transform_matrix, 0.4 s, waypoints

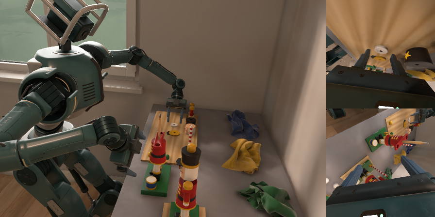R 356 -284 979, 26 63 -73, 10 73 67, 110. L 435 402 769, -1 -64 -77, 100 -1 0, 58. Base. Camera 500 -1062 1501, -8 91 -41, 99 11 5
right matrix: -0.960 0.097 0.263 0.356 0.247 0.733 0.634 -0.284 -0.131 0.673 -0.728 0.979; gripper: 0.110
left matrix: 0.009 1.000 -0.011 0.435 0.767 -0.014 -0.642 0.402 -0.642 -0.002 -0.767 0.769; gripper: 0.058
base: 0.000 0.000 0.000

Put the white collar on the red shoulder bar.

right matrix: -0.961 0.094 0.260 0.357 0.242 0.741 0.626 -0.284 -0.134 0.665 -0.735 0.978
left matrix: 0.009 1.000 -0.011 0.436 0.769 -0.014 -0.639 0.398 -0.639 -0.003 -0.769 0.757
base: 0.001 0.000 0.000
